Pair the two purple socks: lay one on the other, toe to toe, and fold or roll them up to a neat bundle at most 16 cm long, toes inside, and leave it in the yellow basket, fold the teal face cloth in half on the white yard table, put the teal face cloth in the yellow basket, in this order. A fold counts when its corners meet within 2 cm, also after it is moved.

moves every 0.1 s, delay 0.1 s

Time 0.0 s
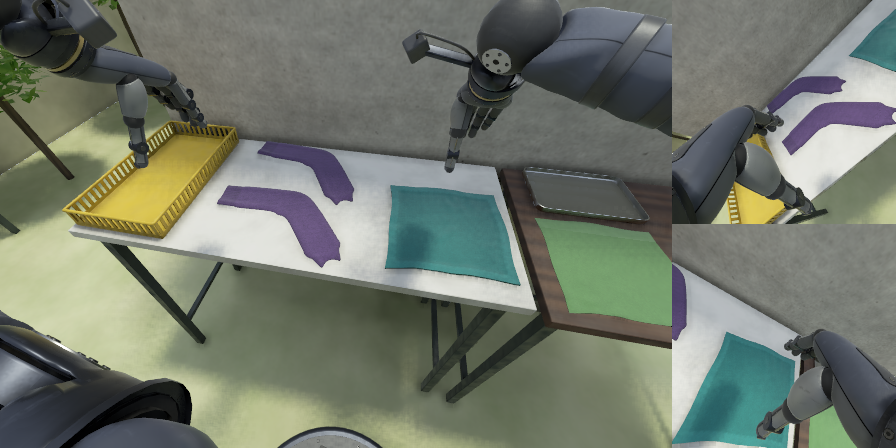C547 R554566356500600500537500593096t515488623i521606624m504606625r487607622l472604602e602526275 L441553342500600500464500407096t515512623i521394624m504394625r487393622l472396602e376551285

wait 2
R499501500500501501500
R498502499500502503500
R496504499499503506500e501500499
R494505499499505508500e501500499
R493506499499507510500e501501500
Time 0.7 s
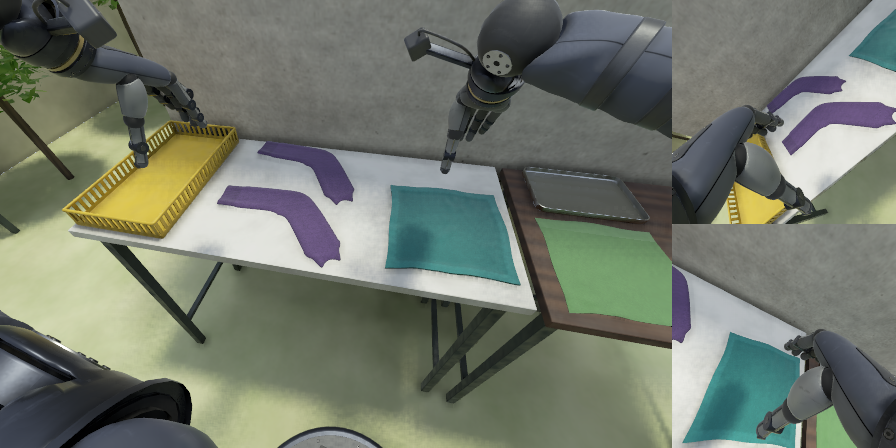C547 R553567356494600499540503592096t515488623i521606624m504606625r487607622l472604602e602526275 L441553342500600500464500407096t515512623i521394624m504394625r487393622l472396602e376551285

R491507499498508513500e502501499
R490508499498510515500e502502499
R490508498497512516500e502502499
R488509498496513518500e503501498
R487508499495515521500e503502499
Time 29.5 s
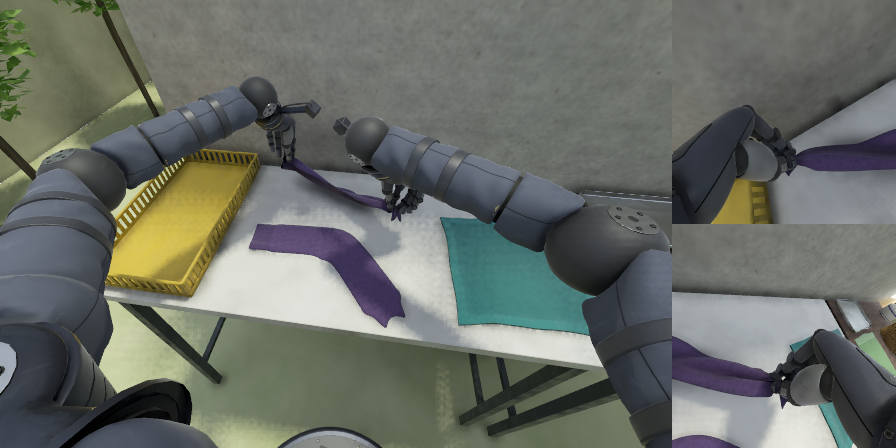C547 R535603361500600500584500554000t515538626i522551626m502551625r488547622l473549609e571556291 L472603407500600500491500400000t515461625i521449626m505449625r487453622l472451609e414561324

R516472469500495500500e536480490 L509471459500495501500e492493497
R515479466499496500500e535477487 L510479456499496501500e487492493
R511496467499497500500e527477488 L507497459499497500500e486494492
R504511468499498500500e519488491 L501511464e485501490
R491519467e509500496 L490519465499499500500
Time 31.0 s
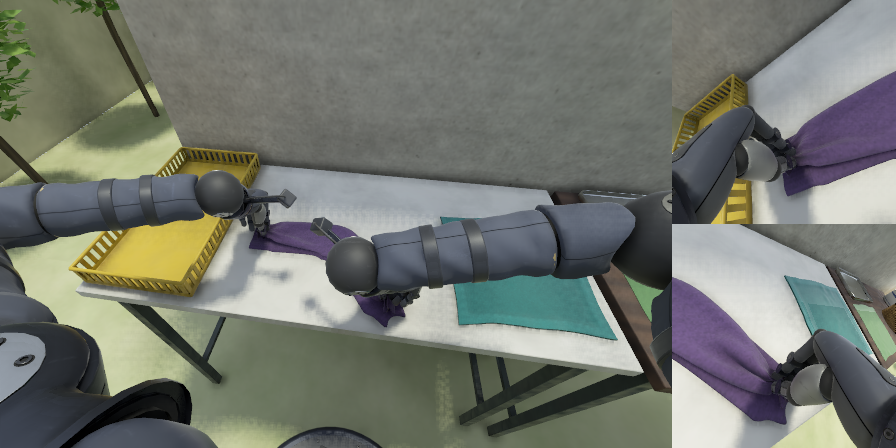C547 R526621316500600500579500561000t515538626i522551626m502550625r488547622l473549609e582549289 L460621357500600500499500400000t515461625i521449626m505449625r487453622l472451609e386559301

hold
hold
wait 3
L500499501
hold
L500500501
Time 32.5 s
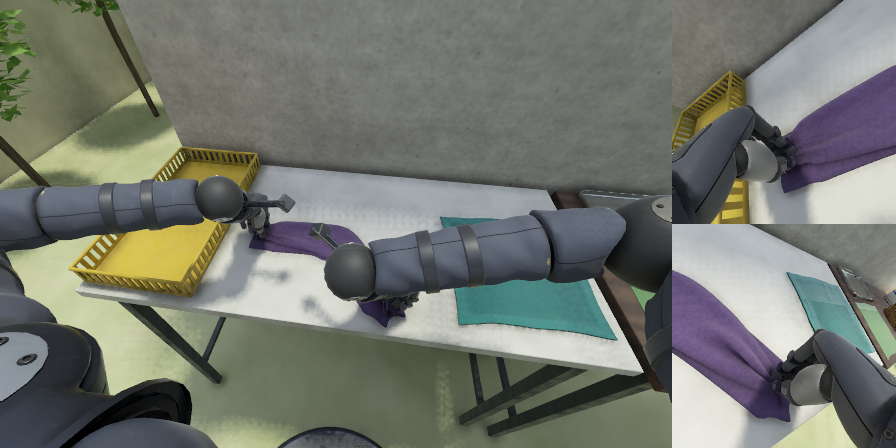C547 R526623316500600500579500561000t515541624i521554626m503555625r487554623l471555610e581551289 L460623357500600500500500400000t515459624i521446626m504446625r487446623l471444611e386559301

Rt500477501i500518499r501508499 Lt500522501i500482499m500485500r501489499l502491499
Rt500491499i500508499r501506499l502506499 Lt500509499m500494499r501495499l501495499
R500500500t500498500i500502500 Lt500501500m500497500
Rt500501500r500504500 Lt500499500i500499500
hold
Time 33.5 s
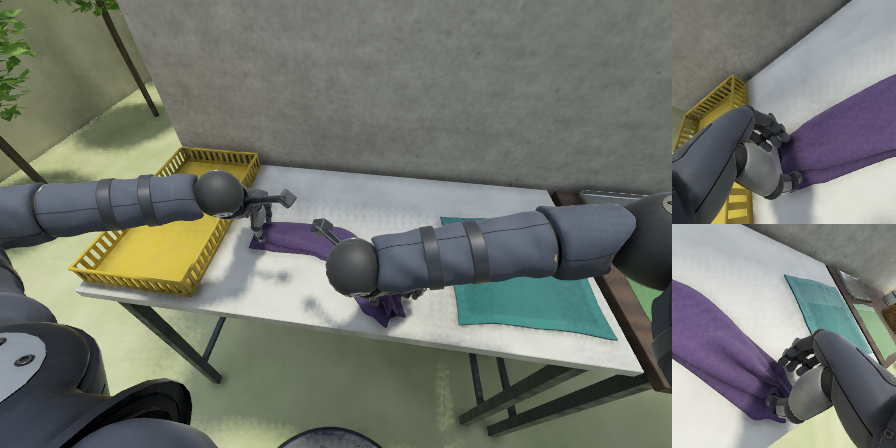C547 R527619316500600500579500561042t515518624i521575626m504575625r487576622l473578609e583549289 L461619356500600500499500400042t515482624i521424625m504424625r488424621l472422609e386559301

R531474503500497500500 L517482496500525500500
R539481504500496500500 L519487496500527500500
R545489505500496500500 L520492496500528500500
R547494505500496500500 L521495496500528499500
R547497505500495500500e539493470 L521498496500527499500
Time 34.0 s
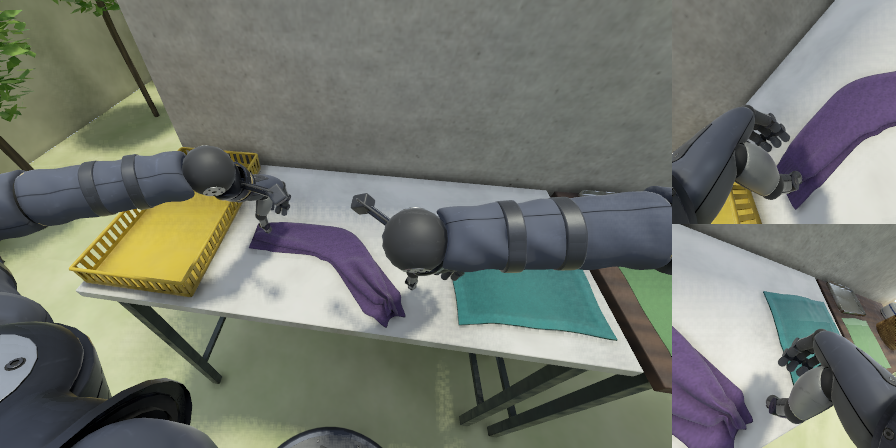C547 R544608318500600500575500566042t515518624i521575626m504575625r487576622l473578609e600539280 L470610355499600500455499411042t515482624i521424625m504424625r488424621l472422609e385556300

R547496505500495500500e537491467 L520500496500527500500
R547496505500495500500e535494465 L520501496500528500500
R546496505500495500500e531497465 L520501496500528500500
R546496505501495500500e527498465 L519501497500528500500
R547496505501495500500 L519501497500528500500e514503515
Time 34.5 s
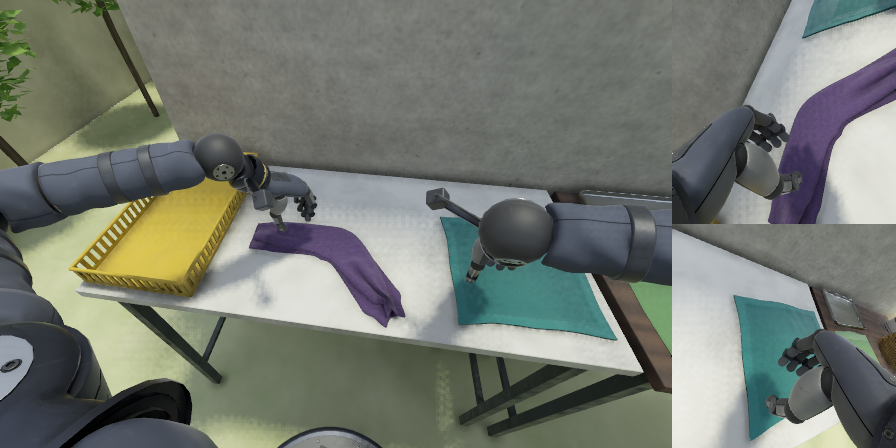C547 R570606320500600500569500573042t515518624i521575626m504575625r487576622l473578609e620536262 L481610353500600500417499445042t515482624i521424625m504424625r488424621l472422609e389558305

R547496505500495500500 L519501496500528500500e517502517
R547497505500495500500 L520501496500528499500
R547496505500496500500 L520502496500528499500
R547495505500496499500 L520503496500528500500
R546495505501496499500 L520504496501528500500
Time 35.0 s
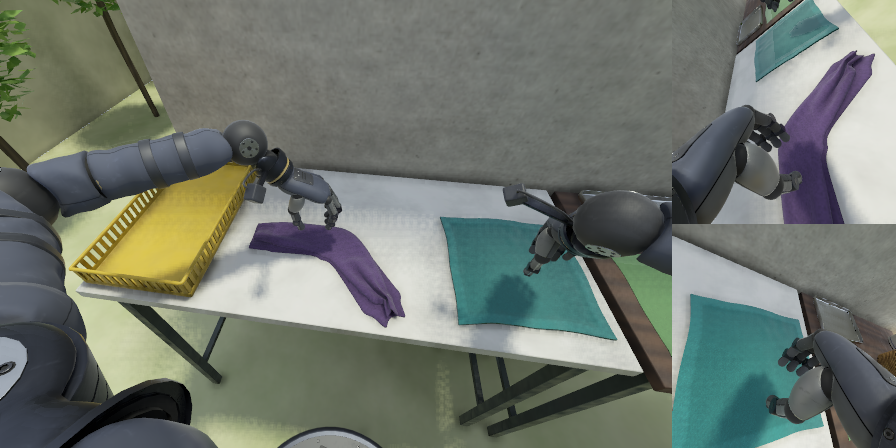C547 R596604323499600500562501579042t515518624i521575626m504575625r487576622l473578609e631537243 L492610351500600500400500495042t515482624i521424625m504424625r488424621l472422609e398560314

R546496505501496500500e508500476 L521506496500528500500
R544497505500496500500 L521509496500527500500
R539497504500496500500 L521511496500526500500
R530497503 L519513497500520500500
R520498502 L515512497501512500500
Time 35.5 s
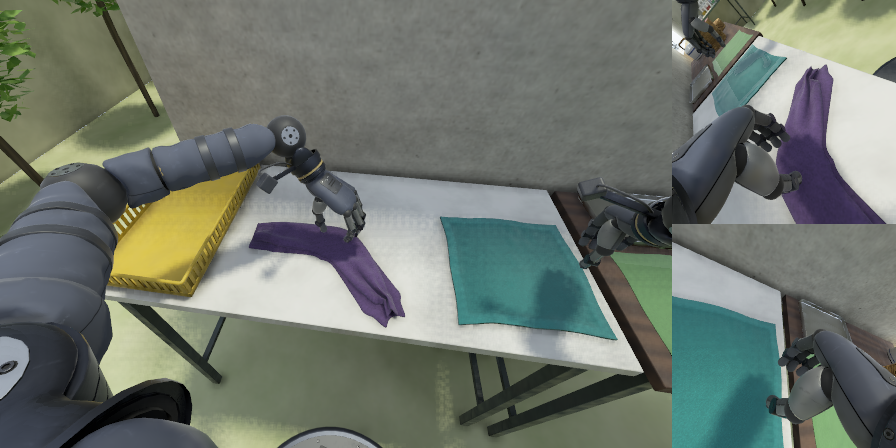C547 R619602326500600500555500583042t515518624i521575626m504575625r487576622l473578609e636538231 L503614348500600500411500545042t515482624i521424625m504424625r488424621l472422609e415566324

R510499501 L508508498501506500500
L502503499500502500500
hold
hold
hold
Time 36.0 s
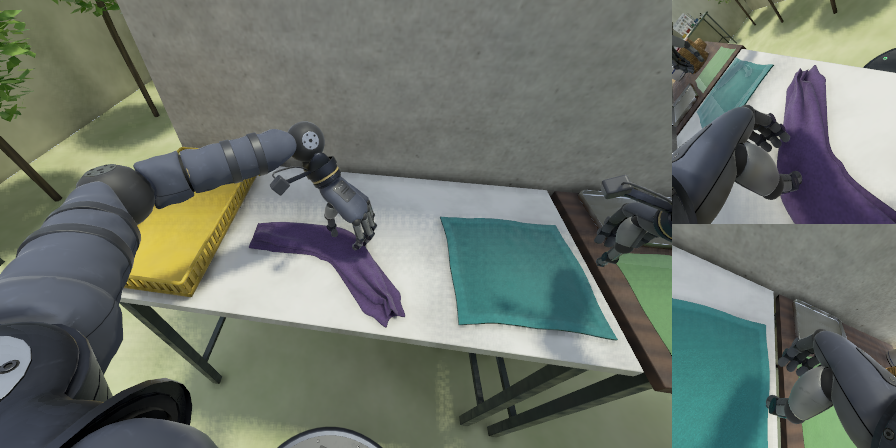C547 R625601326500600500555500584042t515518624i521575626m504575625r487576622l473578609e636539229 L508618348500600500417500555042t515482624i521424625m504424625r488424621l472422609e421568326

hold
hold
R499500500
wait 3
L500506500
L499511500500500499500e501502500
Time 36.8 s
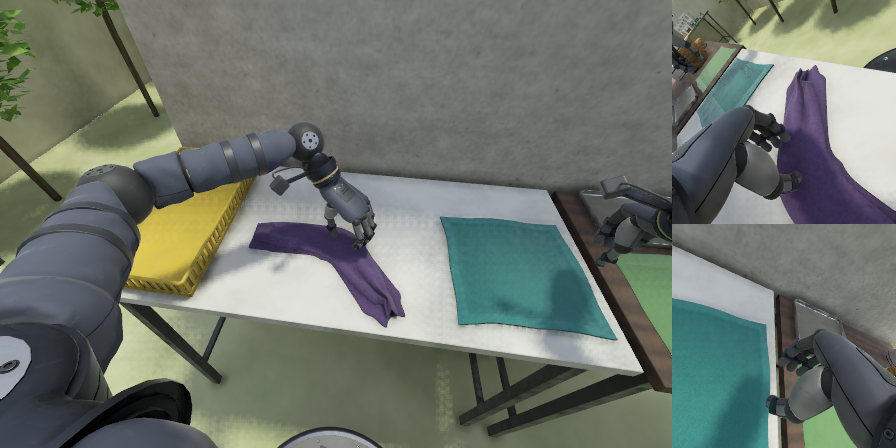C547 R625601326500600500555500584042t515518624i521575626m504575625r487576622l473578609e636539229 L507618348500600500416500555042t515482624i521424625m504424625r488424621l472422609e421568326

L499513500e501502500
L499512501
L500510500
L500507500
L500504500
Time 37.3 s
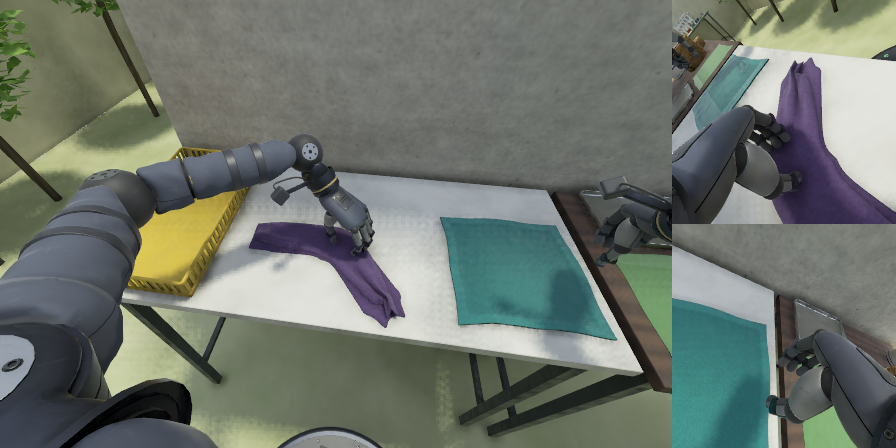C547 R625601326500600500555500584042t515518624i521575626m504575625r487576622l473578609e636539229 L507624348501600500416501555042t515482624i521424625m504424625r488424621l472422609e421570325

hold
hold
R500500500 Li500501500
Lt500496500i500504500m500504500r500504500l500504500
Lt500495500m500505500
L499502500i500504500m500505500r500505500l500505500
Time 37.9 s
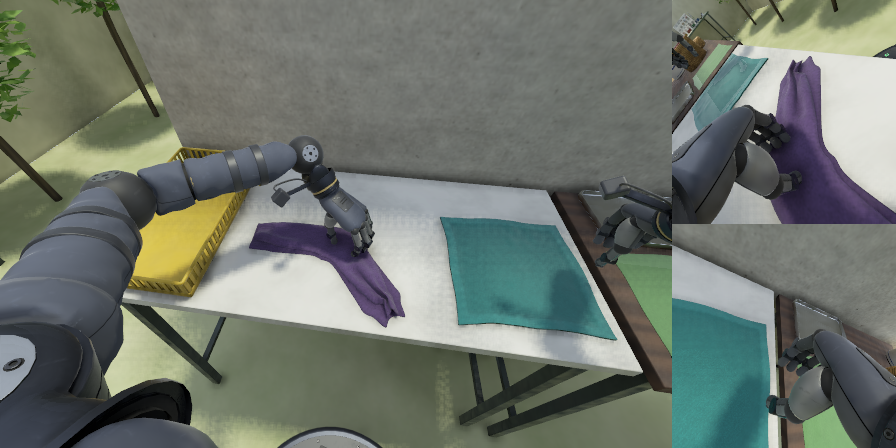C547 R625601326500600500555500584042t515518624i521575626m504575625r487576622l473578609e636539229 L507625348501600500416501555039t515481624i521426625m504426625r488426621l472424609e421571325

Lt500495500i500504500m500505500r500504500l500505500
Lt500496500i500504500m500505500r500504500l500505500
Lt500495500i500504500m500505500r500504500l501505500
Lt500495500i500504500m500505500r500504500l501505500
Lt500495500i500504500m500505500r500504500l500506500
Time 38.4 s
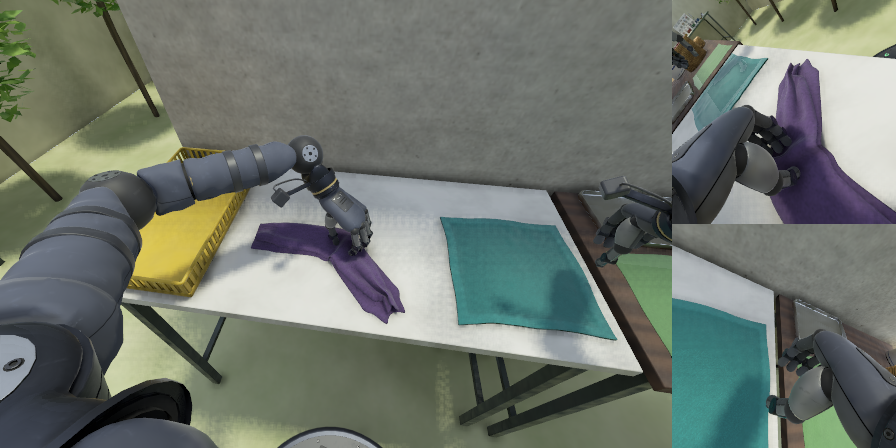C547 R625601326500600500555500584042t515518624i521575626m504575625r487576622l473578609e636539229 L507625348501600500416501555027t515475625i521432625m504434625r488433621l472432609e421571325

Lt500495500i500504500m500505500r500504500l500505500
Lt500495500i500504500m500505500r500504500l500505500
Lt500495500i500504500m500505500r500504500l500506500
Lt500494500i500504500m500505500r500504500l500506500
Lt500494500i500504500m500505500r500504500l500506500
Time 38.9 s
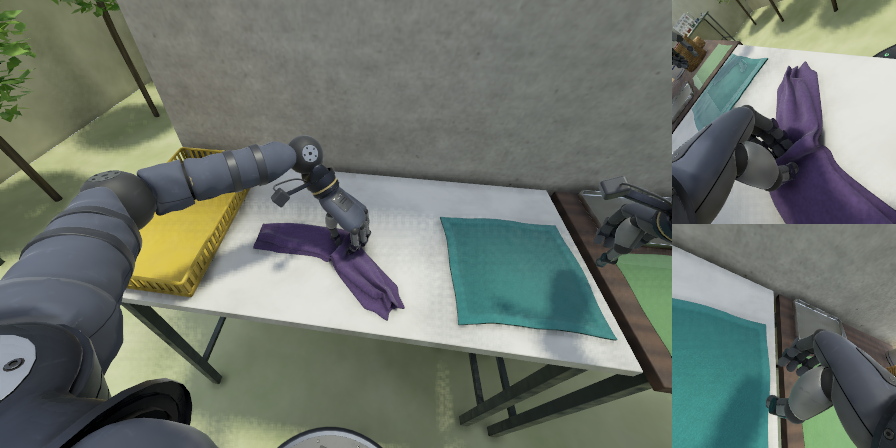C547 R625601326500600500555500584042t515518624i521575626m504575625r487576622l473578609e636539229 L507625348501600500416501555015t515469625i521438625m504441625r488439621l472440609e421571325

Lt500493500i500504501m500505500r500504500l500506500
Lt500493499i500504500m500506499r500504500l500506500
Lt500492499i500505500m500506499r500504500l500506500
Lt500491499i500507499m500506499r500505500
Lt500497499m500506499r500505500
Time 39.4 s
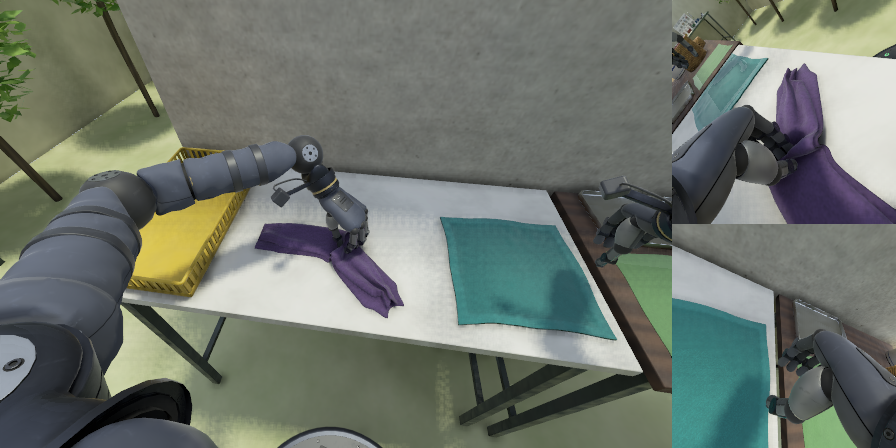C547 R625601326500600500555500584042t515518624i521575626m504575625r487576622l473578609e636539229 L507625348501600500416501555005t515465626i521443626m504446626r488445621l472450610e421570325

Li500507499m500501499r500505500
Li500507499r500505500
Li500507499r500505500
Lt501488497m501504499
Lt502474491i498512495m501508497
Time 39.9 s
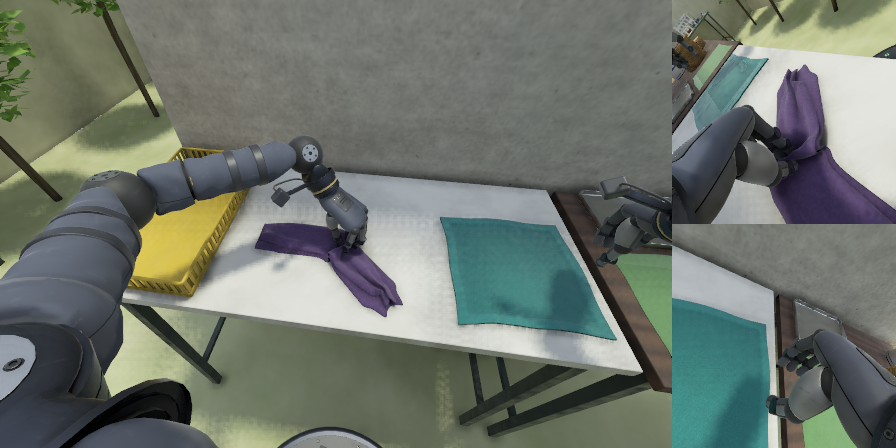C547 R625601326500600500555500584042t515518624i521575626m504575625r487576622l473578609e636539229 L507625348501600500416501555005t515467626i522448626m504446626r488452622l472451610e421570325

Lt504462483i498518491m501511495
Lt505459479i498521489m501512494
hold
hold
Lm499512494
L499501499
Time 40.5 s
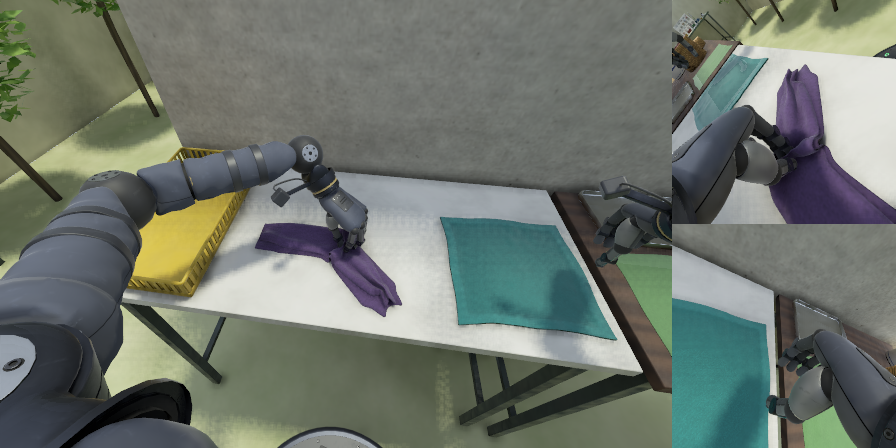C547 R625601326500600500555500584042t515518624i521575626m504575625r487576622l473578609e636539229 L507625348501600500416501555002t515464625i520446626m506447626r488452622l472451610e421570325

L499493499
L500483500
L500471501499500499500
L498461500497500497500
L493455501496500495500
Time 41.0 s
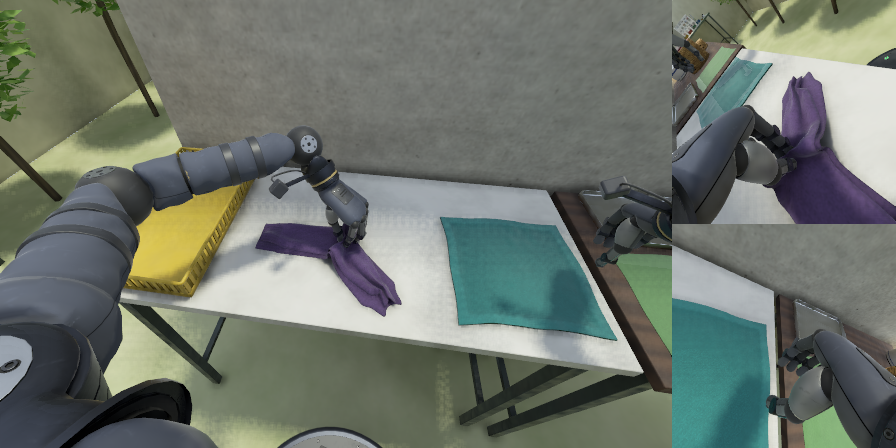C547 R625601326500600500555500584042t515518624i521575626m504575625r487576622l473578609e636539229 L507618348501600499416502555002t515463625i520446626m504447626r488452622l472451610e420568325

L487453502496500493500e486484497
L480455503496500493500
L474458503496500494500
L469462504496500495500
L465465504496500495500
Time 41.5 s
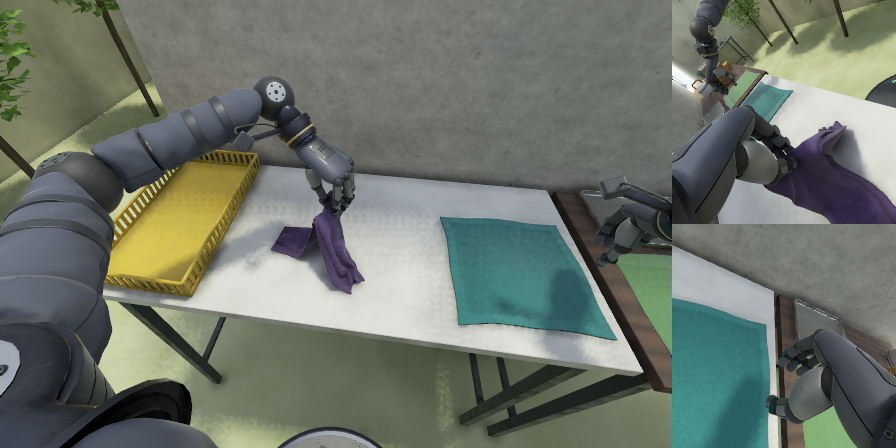C547 R625601326500600500555500584042t515518624i521575626m504575625r487576622l473578609e636539229 L499593349513599492417515554002t515463625i520446626m504447626r488452622l472451610e412561323

L463468504496500495500
L462469505497500496500
L461470505498501497500e484487490
L460471505498501498500
L458476504
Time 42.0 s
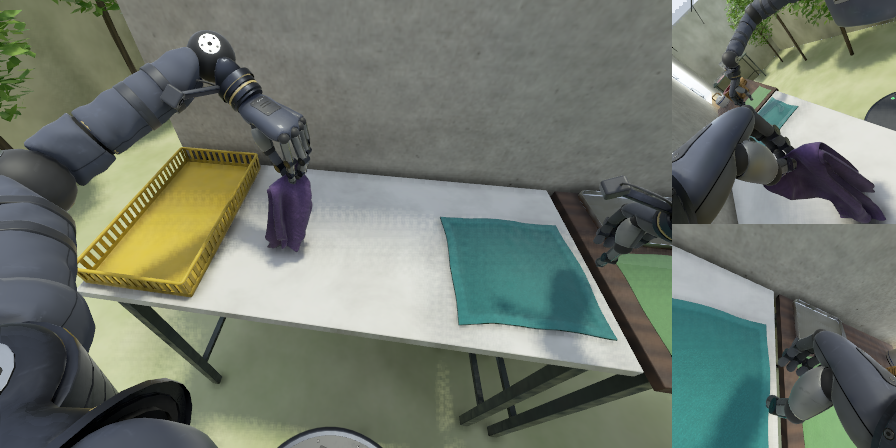C547 R625601326500600500555500584042t515518624i521575626m504575625r487576622l473578609e636539229 L479575351521597487419525554002t515463625i520446626m504447626r488452622l472451610e402555317

L456481504
L454488505
L455495505
L465500504
L476502503
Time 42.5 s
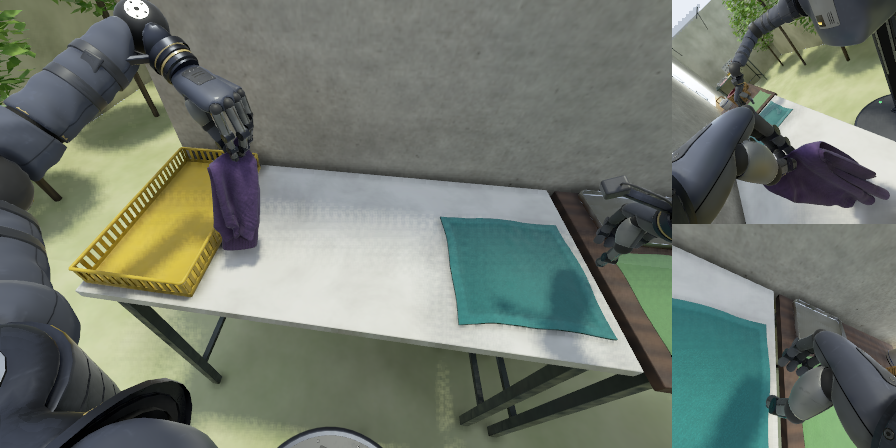C547 R625601326500600500555500584042t515518624i521575626m504575625r487576622l473578609e636539229 L455566354522596486420526553002t515463625i520446626m504447626r488452622l472451610e394552311

L488502502
hold
hold
hold
hold
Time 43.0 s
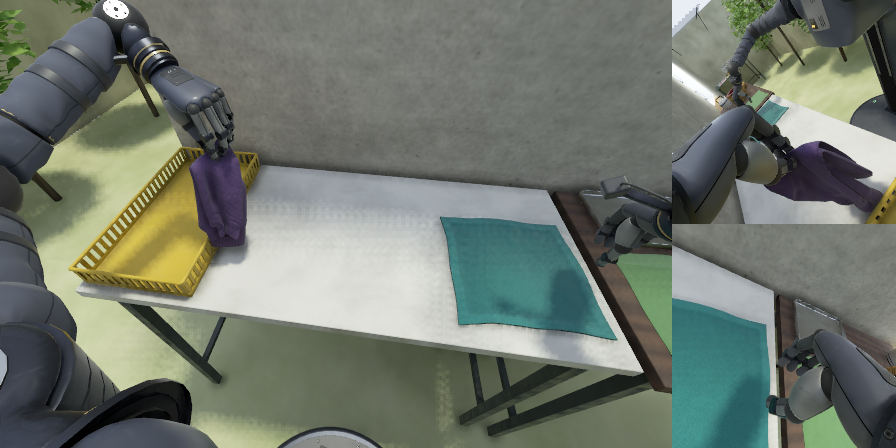C547 R625601326500600500555500584042t515518624i521575626m504575625r487576622l473578609e636539229 L448567354522597486420526554002t515463625i520446626m504447626r488452622l472451610e393552310

hold
hold
L510503498
L521506496500500501500e502499502
L531509494
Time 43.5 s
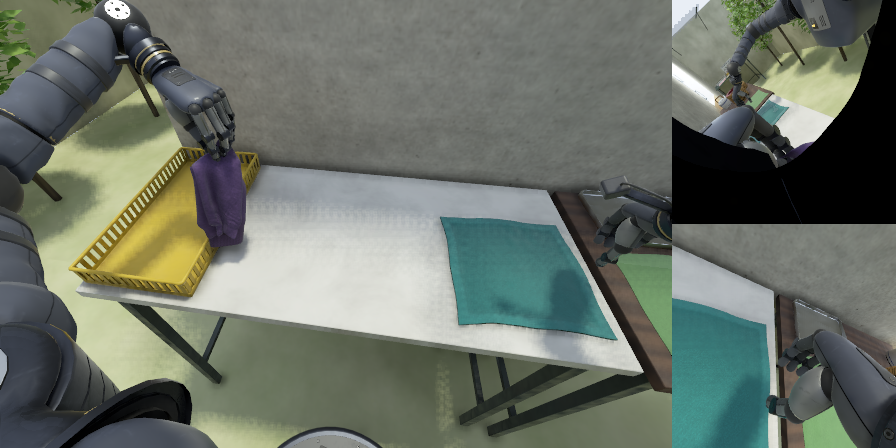C547 R625601326500600500555500584042t515518624i521575626m504575625r487576622l473578609e636539229 L450568354522597486420526554002t515463625i520446626m504447626r488452622l472451610e393553310

L537511493
L539512492
L539512493
L538513493
L537515493501499501500e511504509
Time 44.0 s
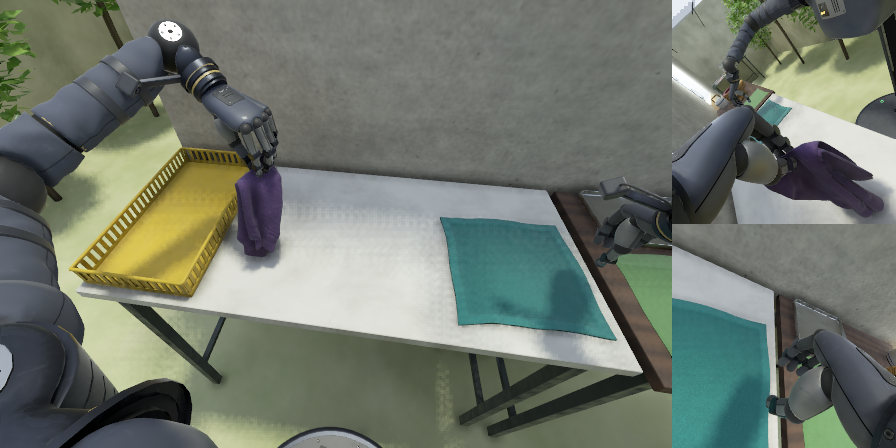C547 R625601326500600500555500584042t515518624i521575626m504575625r487576622l473578609e636539229 L469574351521597486419525554002t515463625i520446626m504447626r488452622l472451610e397555314

L536518493502499502500e512504509
L535520493502500502500e514506510
L532525493502500503500e513506509
L530528494503500504500
L529528494503500504500
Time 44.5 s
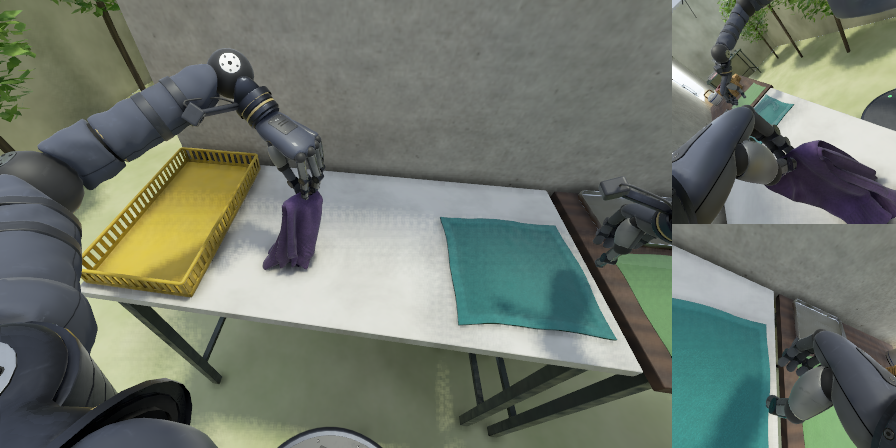C547 R625601326500600500555500584042t515518624i521575626m504575625r487576622l473578609e636539229 L488585347516598488418520554002t515463625i520446626m504447626r488452622l472451610e405558319

L529529494503500504500
L528530494503499504500
L528530495503500504500
L528530495503500504500
L528530494503500504500
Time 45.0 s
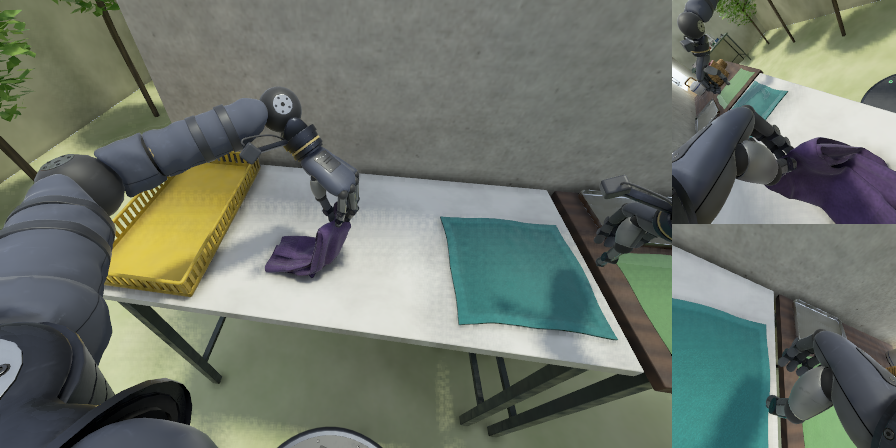C547 R625601326500600500555500584042t515518624i521575626m504575625r487576622l473578609e636539229 L504601344508599493417511555002t515463625i520446626m504447626r488452622l472451610e415563324

L529529494504500504500
L529527494504500504500e525506508
L528524494502500503500e525505507
L525520495502499502500
L520516496
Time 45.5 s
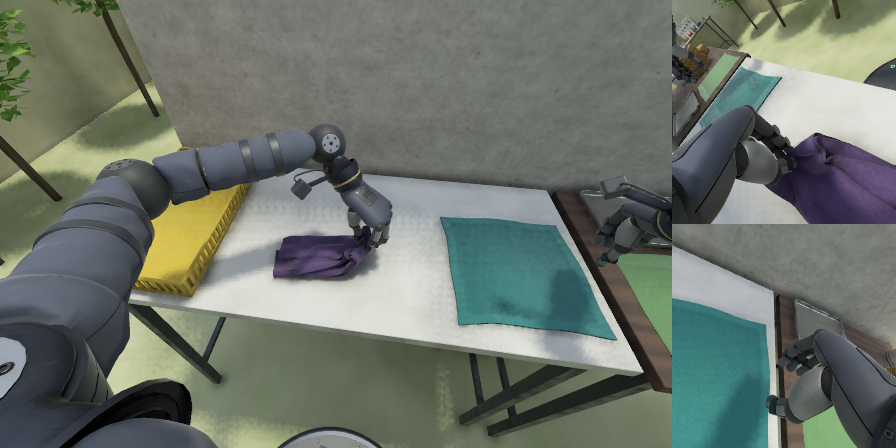C547 R625601326500600500555500584042t515518624i521575626m504575625r487576622l473578609e636539229 L519616341501600499417501555002t515463625i520446626m504447626r488452622l472451610e428568328

L514510497501500500500
L507504499
hold
hold
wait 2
Lt504466484i499518492m501509495r500498500l499497500
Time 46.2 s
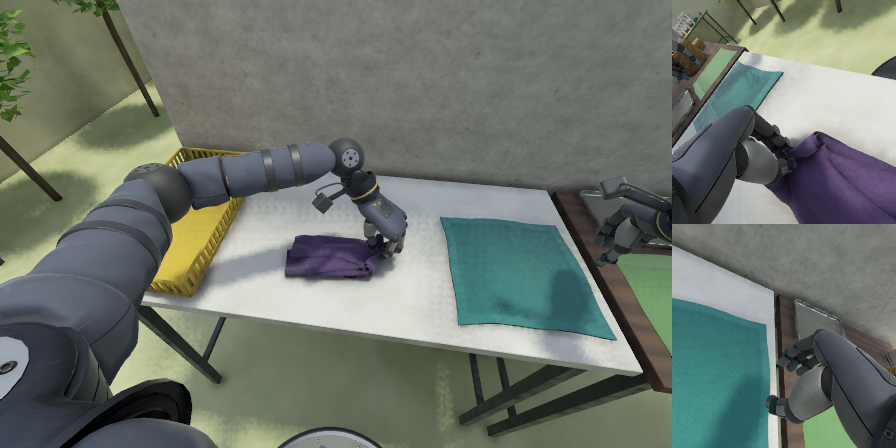C547 R625601326500600500555500584042t515518624i521575626m504575625r487576622l473578609e636539229 L526621340500600500416500555002t515463625i520446626m504447626r488452622l472451610e434570329

Lt502487494i500501498m500495498r499489501l498487502
Lt500512499i499481500m500482500r499474500l499475501
Lt499524500i498476499m499480499r499473499l501474500
Lt499528500i498477498m500483499r501480499
Lt499516500i500488499m500488499r501490499l502491499
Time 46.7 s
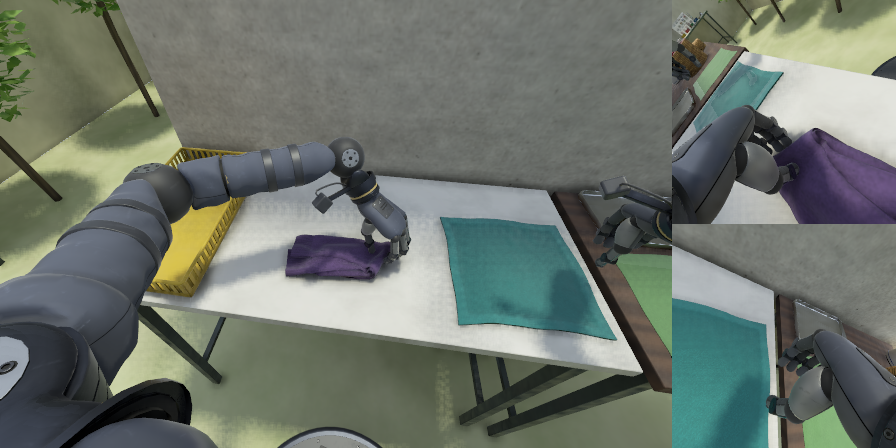C547 R625601326500600500555500584042t515518624i521575626m504575625r487576622l473578609e636539229 L526621340500600500416500555034t515477625i521428626m504429626r486426622l471425611e434570329

Lt500504500i500496500m500494500l501495499
hold
hold
hold
L499495499
L497486499
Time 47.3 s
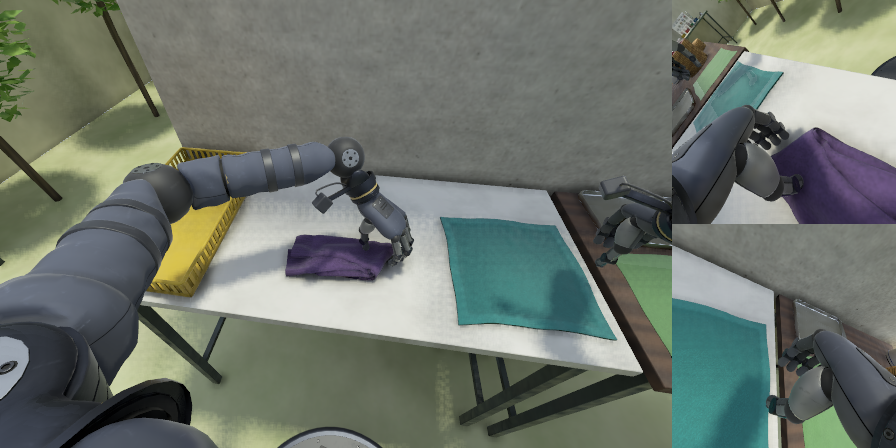C547 R625601326500600500555500584042t515518624i521575626m504575625r487576622l473578609e636539229 L526621340500600500416500555050t515486625i521420625m504420625r487420622l472418609e434570329

L491477500500497500500
L484473501500491500500
L478480500500486500500
L473493500499484500500
L471505500499483500500e464496486
